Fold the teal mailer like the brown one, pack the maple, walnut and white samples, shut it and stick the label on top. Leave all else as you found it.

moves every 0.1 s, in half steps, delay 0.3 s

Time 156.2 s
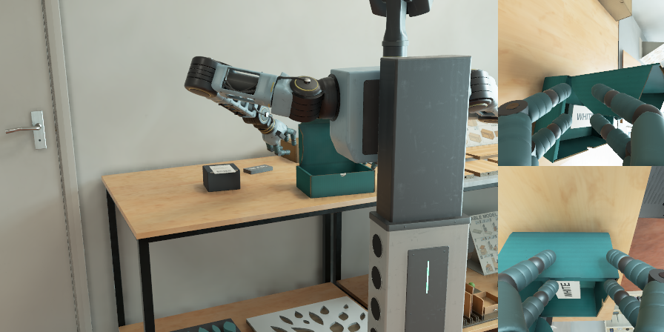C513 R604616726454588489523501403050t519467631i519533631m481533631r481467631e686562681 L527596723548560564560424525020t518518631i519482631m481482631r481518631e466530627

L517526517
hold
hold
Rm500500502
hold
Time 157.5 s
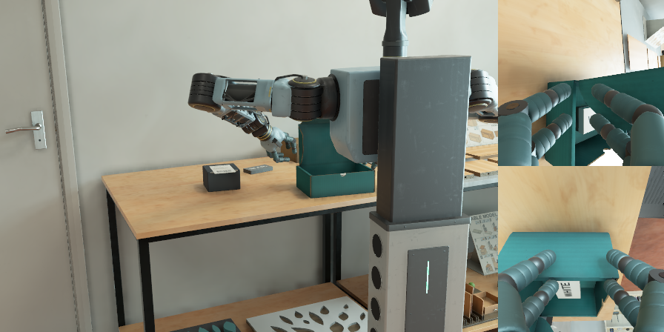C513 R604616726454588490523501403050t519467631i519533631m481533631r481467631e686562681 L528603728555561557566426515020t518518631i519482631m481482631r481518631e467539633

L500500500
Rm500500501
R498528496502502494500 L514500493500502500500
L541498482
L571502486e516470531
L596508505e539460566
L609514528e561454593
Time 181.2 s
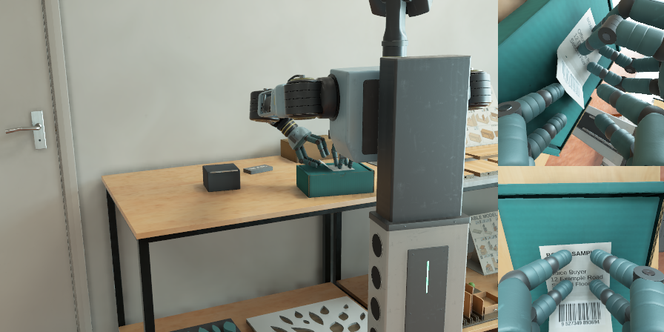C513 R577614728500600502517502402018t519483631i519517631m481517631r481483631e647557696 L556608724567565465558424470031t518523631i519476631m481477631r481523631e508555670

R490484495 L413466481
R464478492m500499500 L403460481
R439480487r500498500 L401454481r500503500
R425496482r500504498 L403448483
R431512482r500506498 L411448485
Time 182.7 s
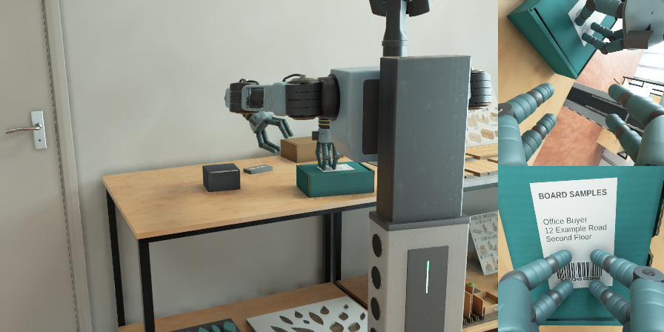C513 R563614726501600502517502401018t519483630i519517631m481517630r481484630e632557694 L523591720567565465558424470054t518535631i519465631m481465631r481535631e493547664

Ri500493497m500493498r500507498 L498502500
Rt500502500i500499500m500499500r500501500 L498502498
Rt500499502i500504502m500503502r500497502
Rt500498502i500505502m500505502r500496502
Ri500505502m500506502r500496502
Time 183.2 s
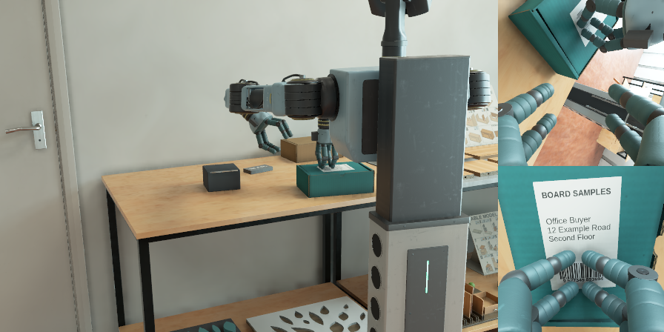C513 R562615726502600502517502401004t519487628i519508628m481508627r481490628e632557694 L522592721567565465558424470054t518535631i519465631m481465631r481535631e493547664

Rt500498501i500504501r500496502
Ri500504501m500505502r500495502
R504502496m500505502
R502482496
R512450497t500496501i500505501m500507502r500493502
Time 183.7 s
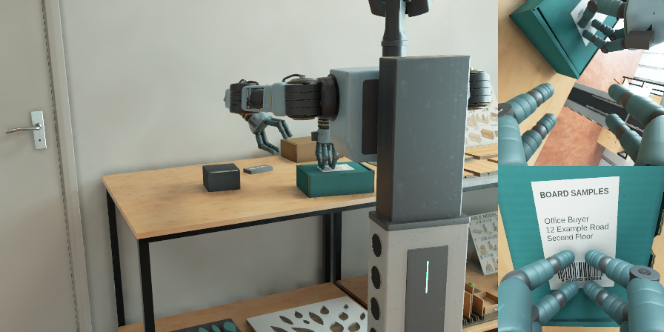C513 R562615726502600502517502402009t519486629i519512629m481510629r481489629e632557694 L522592720567565465558424470054t518535631i519465631m481465631r481535631e493547664

R526410497t500488502i500513502m500514502r500486502
R558408497t500480501i500520501m500521501r500480501e557460515
R596434497t500481500i500520500m500520500r500480500e593472513
R622464498
R632476499r500493500
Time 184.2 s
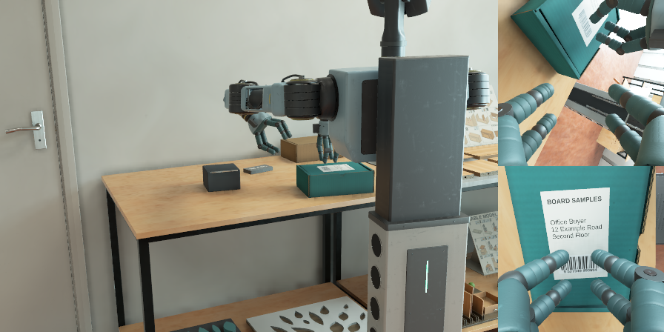C513 R565605726502600501517501401028t519477631i519521631m481521631r481479631e634554695 L522592721568565465557424470054t518535631i519465631m481465631r481535631e493547664

R632478499
R632476497
R618478496
R596482497
R566488497
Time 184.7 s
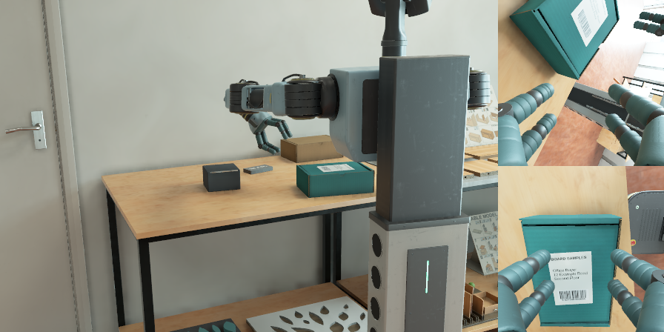C513 R592597726501600502517502401060t519462631i519538631m481538631r481462631e662550695 L522592721568565465558424470054t518535631i519465631m481465631r481535631e493547664

hold
hold
hold
L500498496
hold
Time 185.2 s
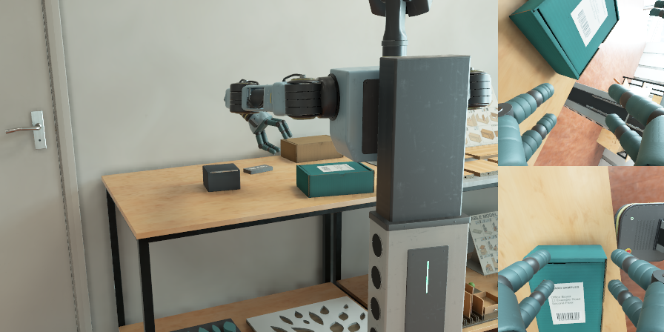C513 R605594726501600501517501401060t519462631i519538631m481538631r481462631e673550692 L522592721567565465558424470054t518535631i519465631m481465631r481535631e493547664

hold
hold
hold
hold
hold
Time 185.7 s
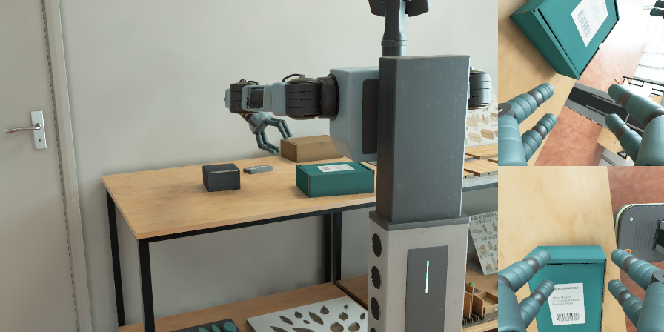C513 R605594726502600501517501401060t519462631i519538631m481538631r481462631e673550692 L522592721567565465558424470054t518535631i519465631m481465631r481535631e493547664

hold
hold
hold
hold
hold
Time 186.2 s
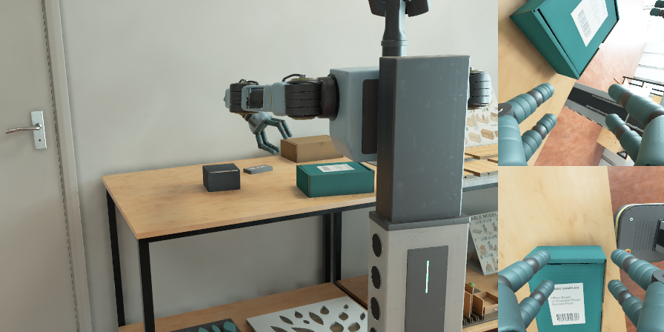C513 R605594726502600501517501401060t519462631i519538631m481538631r481462631e673550692 L522592721567565465558424470054t518535631i519465631m481465631r481535631e493547664

done
